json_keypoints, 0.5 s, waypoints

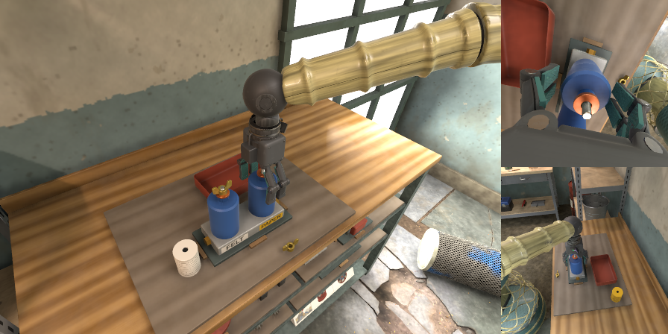R 675 75 134, -1 0 -100, -96 -28 1, 90. Camera 247 270 593, 71 -27 -65, -35 -94 1
{"arm": {"points": [676.9, 74.6, 253.9, 727.9, 90.0, 133.2, 622.5, 59.5, 134.7]}}

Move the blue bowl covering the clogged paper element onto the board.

{"arm": {"points": [676.0, 73.8, 253.8, 714.2, 85.3, 133.3, 634.7, 62.3, 134.4]}}
